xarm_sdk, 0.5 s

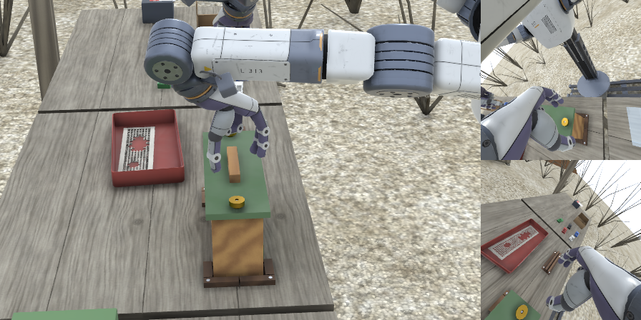R 610 -215 280, 0 1 -100, 15 -99 -1, 70, tips 15 4 124, 24 89 125, 6 90 125, -10 40 66, -21 39 59. L 615 216 281, -1 0 -100, 81 59 -1, 70, tips 15 -4 124, 24 -89 126, 6 -90 125, -10 -40 66, -21 -39 60. Base. Camera 679 1350 850, -5 -89 -45, -100 7 -1
right.set_servo_cartesian([609.8, -214.7, 280.2, -179.6, 0.2, 8.7])
right.set_gripper_position(622)
right.move_thumb(15.1, 4.3, 124.3)
right.move_index(23.8, 89.2, 125.3)
right.move_middle(5.8, 89.9, 124.9)
right.move_ring(-9.8, 40.3, 65.8)
right.move_little(-21.3, 39.0, 59.5)
left.set_servo_cartesian([614.7, 216.3, 280.9, -179.7, -0.1, 126.0])
left.set_gripper_position(620)
left.move_thumb(14.8, -4.5, 124.4)
left.move_index(23.7, -89.3, 125.5)
left.move_middle(5.8, -89.8, 125.0)
left.move_ring(-9.8, -40.5, 65.8)
left.move_little(-21.4, -39.1, 59.8)
base.move(0.0, 0.0, 0.0)

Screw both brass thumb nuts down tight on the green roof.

finish()
